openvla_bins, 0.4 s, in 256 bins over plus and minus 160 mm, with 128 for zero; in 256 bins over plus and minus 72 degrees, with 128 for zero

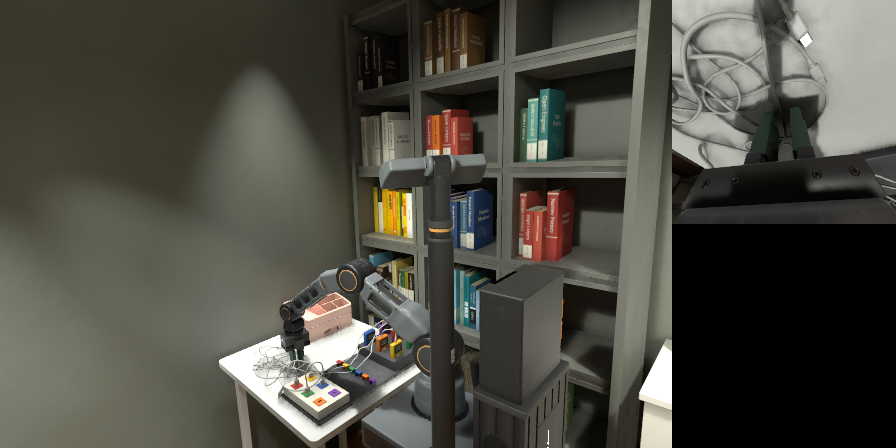R -145 498 1417, 6 98 18, 87 -14 46, 18. Base. Camera 762, -6 -98 -18

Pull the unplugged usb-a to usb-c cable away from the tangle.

128 135 129 128 128 128 26 128 128 128
